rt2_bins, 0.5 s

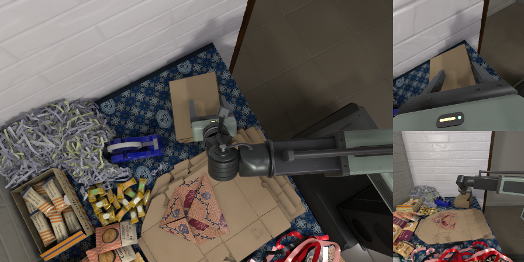R 502 507 115, 67 -26 -69, -37 -93 -1, 80. Camera 316 651 988, 15 -9 -99, -50 -87 0

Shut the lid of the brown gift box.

0 129 128 120 131 137 128 26
